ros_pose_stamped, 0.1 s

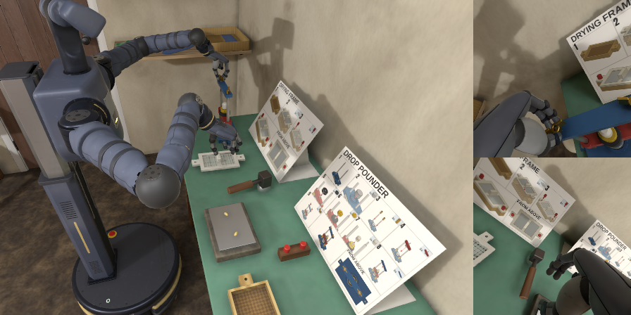R 472 -199 232, 0 0 -100, 100 0 0, 41, tips 15 19 125, 24 74 125, 6 75 126, -10 41 66, -21 39 59. L 586 335 268, 0 0 -100, -97 -24 0, 9, tips 15 -35 125, 24 -60 125, 6 -58 125, -10 -43 56, -22 -42 51. Base. Camera 279 -995 837, 23 76 -61, 96 -27 2
right_pose: {position: {x: 0.4721, y: -0.1995, z: 0.2319}, orientation: {x: -0.708, y: -0.707, z: -0.002, w: 0.000}}
right_gripper: {position: 0.0409}
right_thumb: {thumb_x: 0.0152, thumb_y: 0.0187, thumb_z: 0.1245}
right_index: {index_x: 0.0242, index_y: 0.0743, index_z: 0.1254}
right_middle: {middle_x: 0.0060, middle_y: 0.0748, middle_z: 0.1256}
right_ring: {ring_x: -0.0100, ring_y: 0.0408, ring_z: 0.0655}
right_little: {little_x: -0.0210, little_y: 0.0392, little_z: 0.0594}
left_pose: {position: {x: 0.5858, y: 0.3353, z: 0.2685}, orientation: {x: -0.786, y: 0.618, z: 0.000, w: 0.000}}
left_gripper: {position: 0.0090}
left_thumb: {thumb_x: 0.0146, thumb_y: -0.0351, thumb_z: 0.1246}
left_index: {index_x: 0.0240, index_y: -0.0605, index_z: 0.1254}
left_middle: {middle_x: 0.0056, middle_y: -0.0578, middle_z: 0.1246}
left_ring: {ring_x: -0.0102, ring_y: -0.0429, ring_z: 0.0562}
left_little: {little_x: -0.0219, little_y: -0.0417, little_z: 0.0512}
base: {forward: 0.0000, left: 0.0000, turn_left: 0.000}

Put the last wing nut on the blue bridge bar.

right_pose: {position: {x: 0.4721, y: -0.1995, z: 0.2319}, orientation: {x: -0.708, y: -0.707, z: -0.003, w: 0.000}}
right_gripper: {position: 0.0404}
right_thumb: {thumb_x: 0.0153, thumb_y: 0.0187, thumb_z: 0.1245}
right_middle: {middle_x: 0.0060, middle_y: 0.0756, middle_z: 0.1256}
right_little: {little_x: -0.0207, little_y: 0.0392, little_z: 0.0594}
left_pose: {position: {x: 0.5853, y: 0.3351, z: 0.2675}, orientation: {x: -0.786, y: 0.619, z: 0.001, w: 0.000}}
left_gripper: {position: 0.0126}
left_thumb: {thumb_x: 0.0146, thumb_y: -0.0330, thumb_z: 0.1249}
left_index: {index_x: 0.0245, index_y: -0.0630, index_z: 0.1257}
left_middle: {middle_x: 0.0056, middle_y: -0.0600, middle_z: 0.1248}
left_ring: {ring_x: -0.0106, ring_y: -0.0424, ring_z: 0.0556}
left_little: {little_x: -0.0212, little_y: -0.0408, little_z: 0.0520}
